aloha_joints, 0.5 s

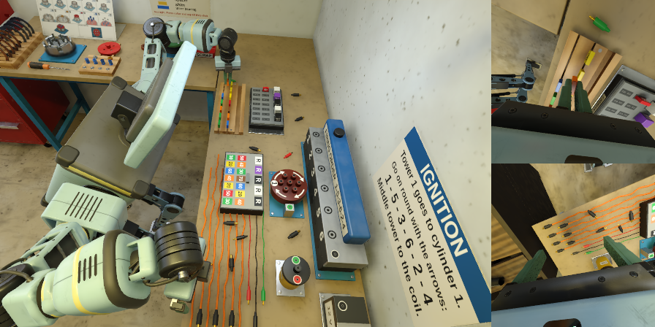R joints 21 132 40 91 132 -104 27, 440 -373 268, 0 0 -100, 0 100 0, 110. L joints 76 117 -33 112 113 -92 -66, 324 553 92, 0 0 -100, 95 31 0, 8. Torso joints 270. Base. Camera 543 -495 912, -5 58 -81, 98 17 6
[1.329, 2.043, -0.576, 1.950, 1.965, -1.607, -1.154, 0.07, 0.359, 2.309, 0.691, 1.585, 2.312, -1.823, 0.471, 1.00, 0.270, 0.000, 0.000, 0.000]

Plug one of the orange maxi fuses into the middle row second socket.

[0.741, 1.911, 0.012, 1.699, 1.926, -1.655, -0.499, 0.00, 0.359, 2.309, 0.691, 1.584, 2.313, -1.823, 0.470, 1.00, 0.270, 0.000, 0.000, 0.000]
